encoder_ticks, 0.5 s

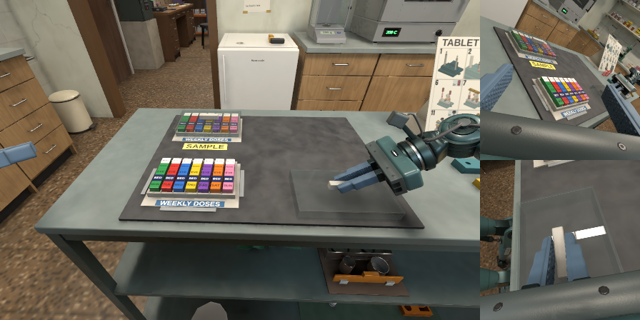R joints 78 82 -85 106 -41 60 -75, 418 -264 855, 13 80 -58, 99 -15 1, 14. L joints 10 34 31 114 -78 76 -17, 450 312 967, 62 -78 -7, -70 -60 39, 110. Torso joints 245. Base. Camera 114 -10 1184, 77 -9 -63, -12 -99 0
2933,2984,1086,3254,1576,2732,1189,14,2163,2433,2401,3342,1165,2918,1854,110,245,0,0,2048

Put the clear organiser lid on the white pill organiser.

2969,2971,1119,3268,1561,2756,1266,0,2164,2433,2401,3341,1165,2918,1854,110,245,0,0,2048
